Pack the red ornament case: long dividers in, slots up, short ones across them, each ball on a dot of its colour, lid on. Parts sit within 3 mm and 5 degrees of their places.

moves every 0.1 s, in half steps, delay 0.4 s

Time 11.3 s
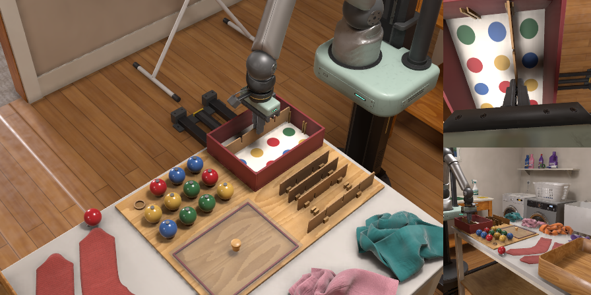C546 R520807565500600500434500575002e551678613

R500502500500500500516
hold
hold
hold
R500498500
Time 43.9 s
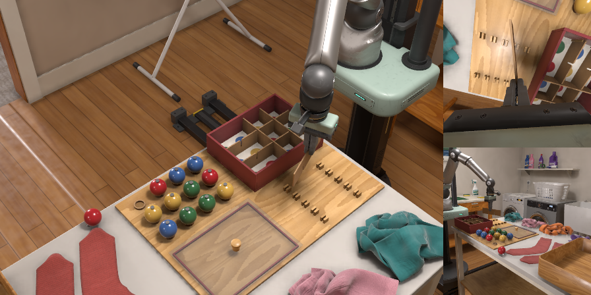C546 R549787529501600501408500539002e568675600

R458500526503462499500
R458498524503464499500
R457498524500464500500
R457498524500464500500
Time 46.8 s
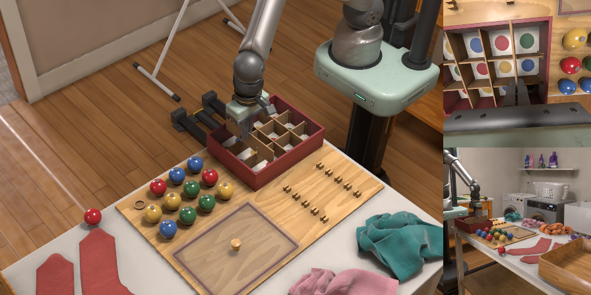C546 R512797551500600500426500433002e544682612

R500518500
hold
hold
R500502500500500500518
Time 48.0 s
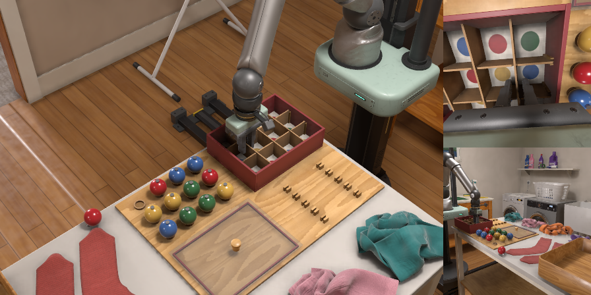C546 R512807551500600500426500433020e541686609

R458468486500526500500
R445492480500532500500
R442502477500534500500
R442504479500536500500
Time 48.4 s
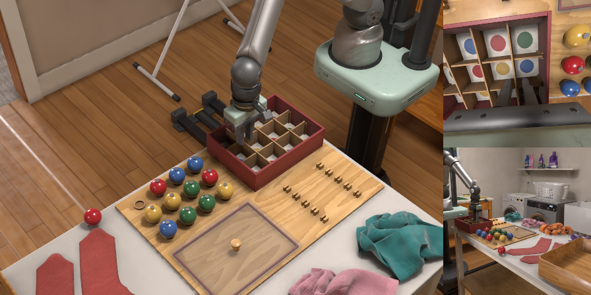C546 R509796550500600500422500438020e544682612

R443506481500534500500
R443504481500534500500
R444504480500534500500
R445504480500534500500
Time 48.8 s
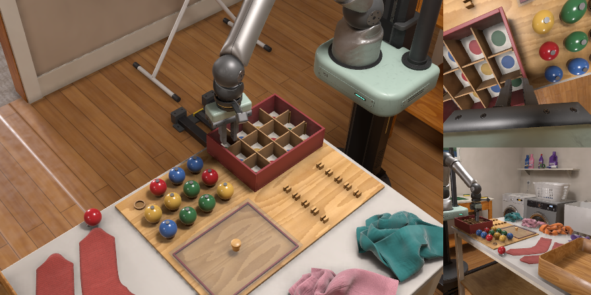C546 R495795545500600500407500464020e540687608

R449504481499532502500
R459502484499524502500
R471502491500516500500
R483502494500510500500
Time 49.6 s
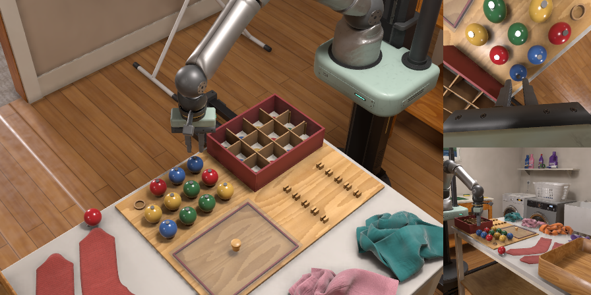C546 R477797538501600500400501500020e532700600

R500528500
R500534500
R500530500
R500520500
hold
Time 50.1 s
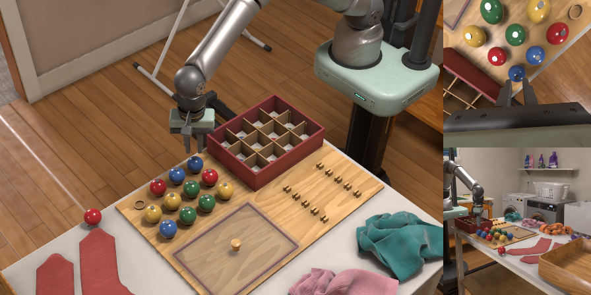C546 R477799538500600500400500500020e531702599

hold
hold
R500500500500500500480
hold
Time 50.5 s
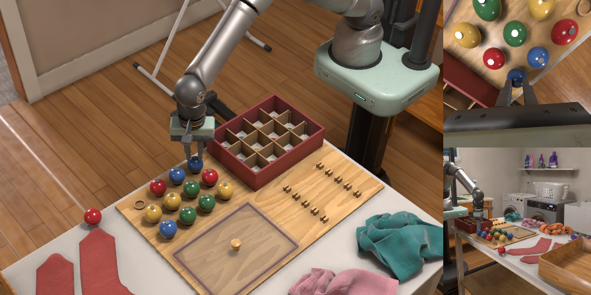C546 R477804538500600500400500500020e530703598

hold
hold
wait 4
R500492500
R500478500
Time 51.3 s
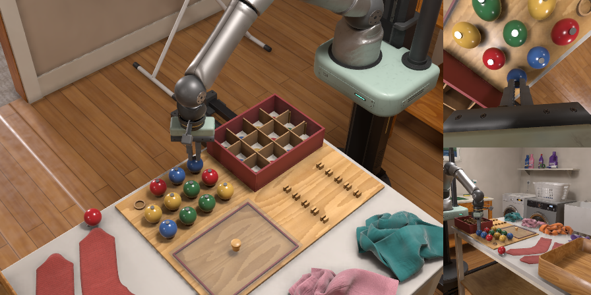C546 R477804538500600500400500500008e530703598

R502456501500502500500
R506434502
R525426506500508500500
R555436512500518500500e540442526
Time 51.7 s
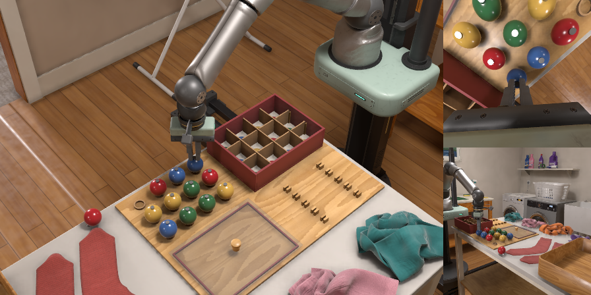C546 R477803538500600500400500500008e531702599

R579458517500524500500
R590482521500528500500
R596496521501532498500
R599500520501532498500
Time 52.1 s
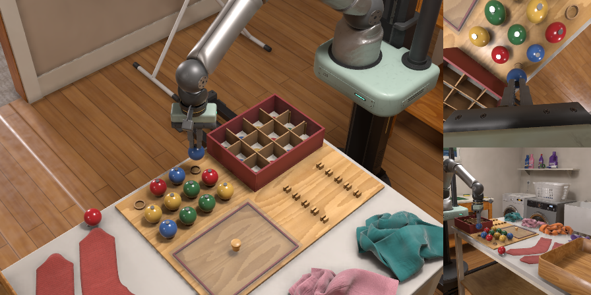C546 R481789539500600500400500505008e537692603

R598500521501532498500
R600500522503532499500
R600500522502532501500
R598500521500532500500
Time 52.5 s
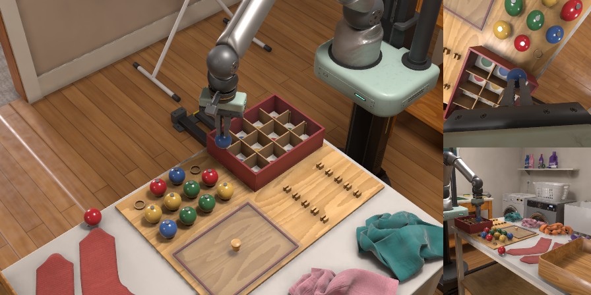C546 R501785544500600500404500528008e551680607

R594502522501530498500
R588506520501528498500
R569512514500522500500
R539520509500514500500
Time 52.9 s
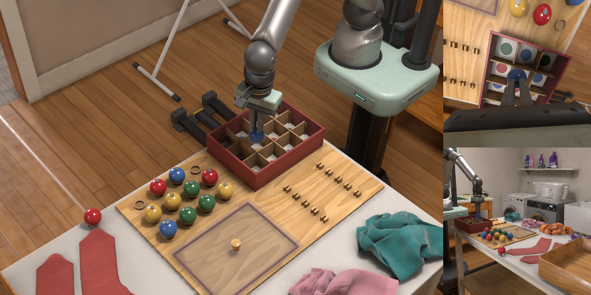C546 R524785549499600500414499551008e564672611

R514520502501506498500
R504510501
hold
hold
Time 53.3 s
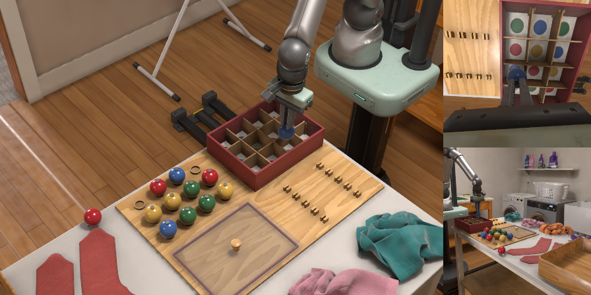C546 R541787552499600500425499566008e572669612

hold
R498512499
R498528499
R500548500
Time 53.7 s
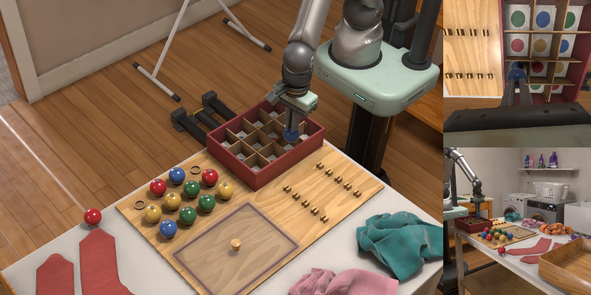C546 R542789553500600500426500567008e571669612

R500560500
R500552500
R500534500
R500516500
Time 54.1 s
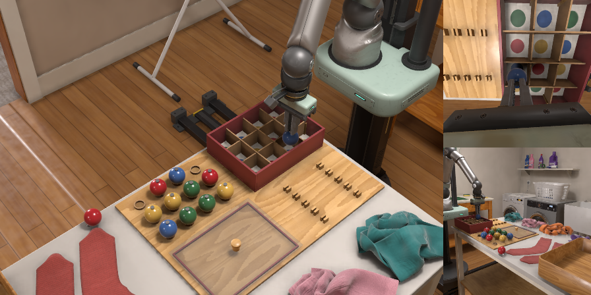C546 R541797553500600500426500567008e569671608

hold
hold
R500500500500500500510
R500500500500500500505
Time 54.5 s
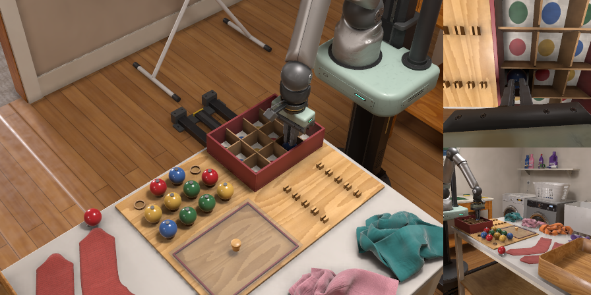C546 R541804553500600500426500567008e565674604

R500498500
R500484500
R495468496
R471460486
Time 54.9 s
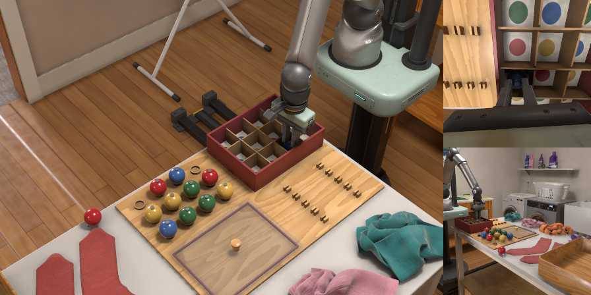C546 R541804553500600500426500567013e565674604

R444462473
R420478461
R407496455500502500500
R402506453
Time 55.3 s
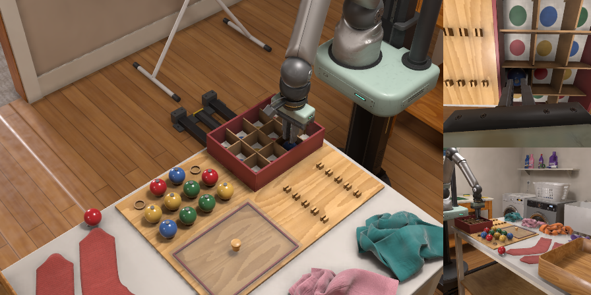C546 R539798551500600500426500567013e566673606

R402506453
R400504453
R400504453
R405504455499502502500
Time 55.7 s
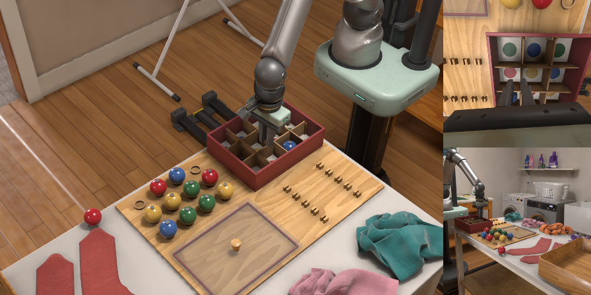C546 R517795541500600500426500568013e557680601

R415504458
R435504468
R457502482
R482500492
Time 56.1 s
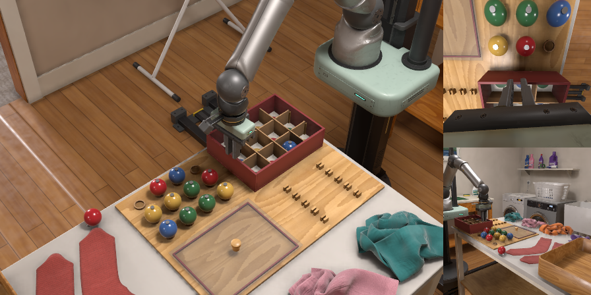C546 R495796530500600501427500568013e545692594

R495500496
hold
hold
R502514501500500500507
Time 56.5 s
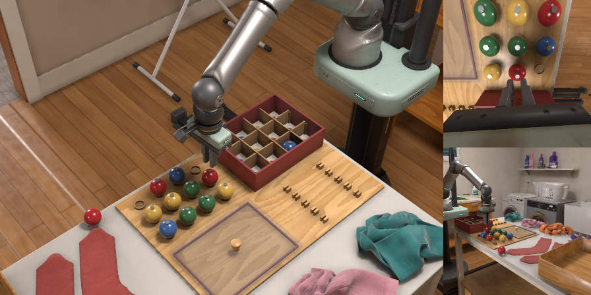C546 R487797527500600500427500568013e540700590

R502530501
R499536502
R499532502
R500518500
hold
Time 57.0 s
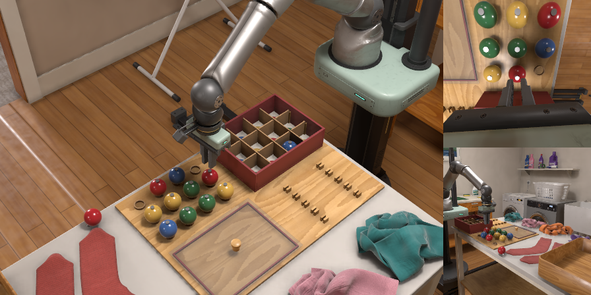C546 R487800527500600500427500568020e539701589

R500500500
hold
R500500500500500500480
hold
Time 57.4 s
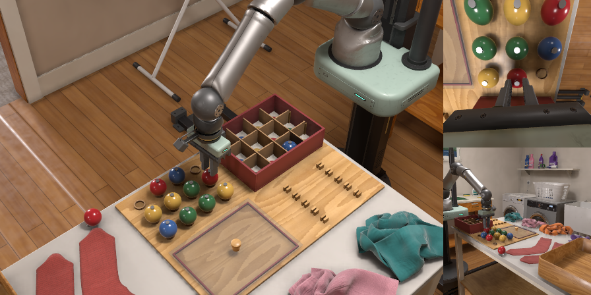C546 R487804527500600500427500568020e538703588

hold
hold
R500498500
R500484500
R501464503
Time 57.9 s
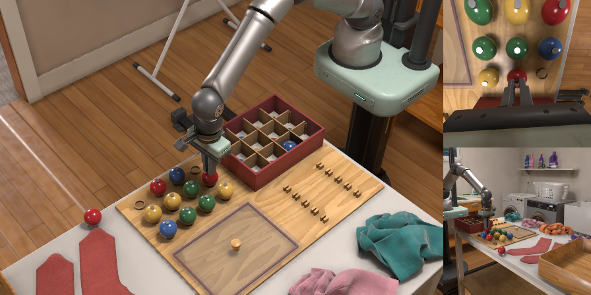C546 R487804527500600500427500568008e538703588

R504436506
R512420516
R531430542
R552454567
R562478581
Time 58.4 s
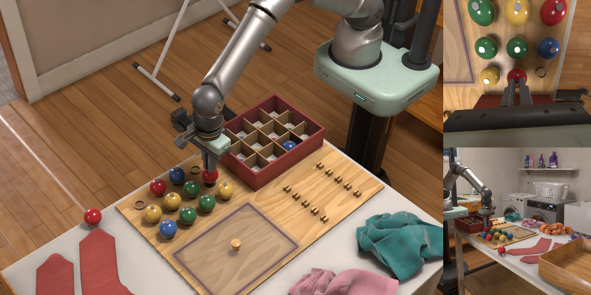C546 R488798527500600500427500568008e540699591

R565494586
R566500587501500498500
R568500589
R566500589
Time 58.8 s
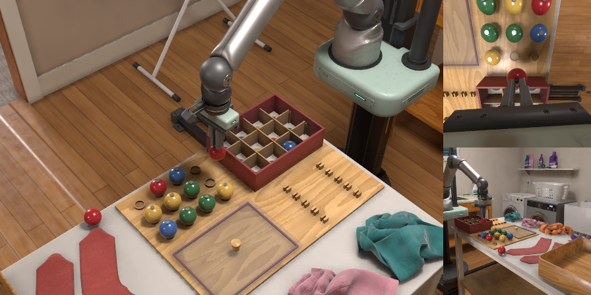C546 R498785540499600500427500568008e549684602

R565500586
R565500586
R566500587
R563502584
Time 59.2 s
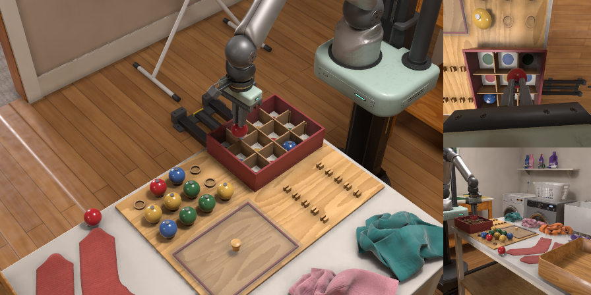C546 R510785558500600500427500568008e561672614

R556508575
R538516550
R520522528
R506516508
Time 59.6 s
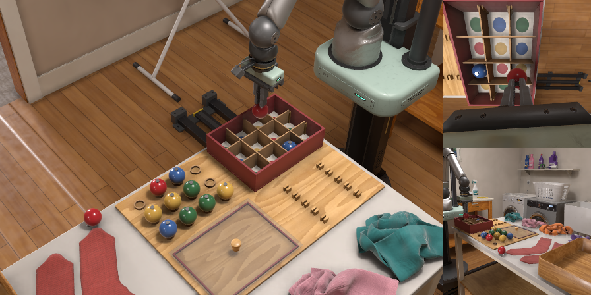C546 R525785577500600500427500568008e574665626

R501506503
hold
hold
R498512499
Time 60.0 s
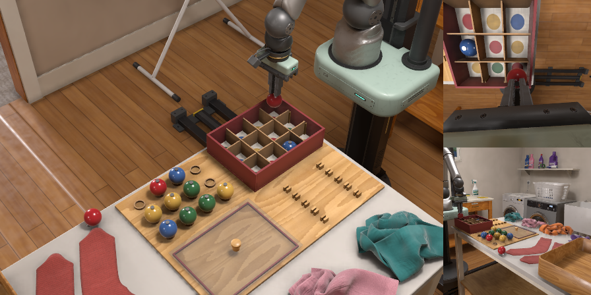C546 R532789587500600500427500568008e577663628

R498528499
R500548500
R500558500
R500550500
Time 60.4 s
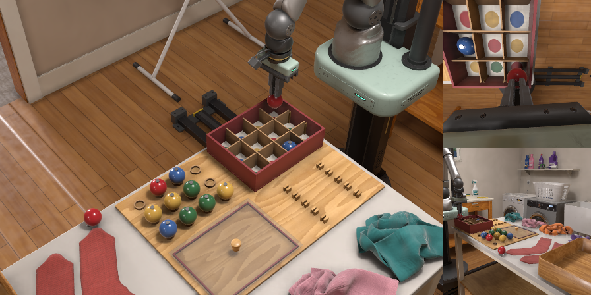C546 R532790587500600500427500568008e576664628

R500534500
R500516500
hold
hold
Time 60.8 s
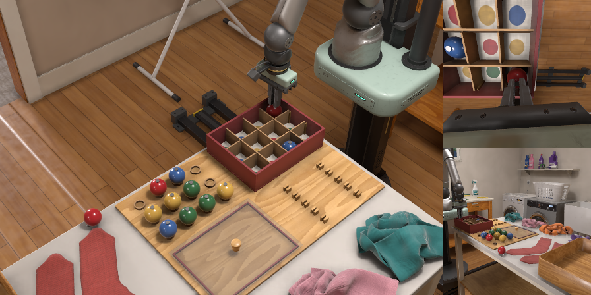C546 R532801587500600500427500568008e568667622

R501500498500500500510
R501500498500500500505
hold
hold
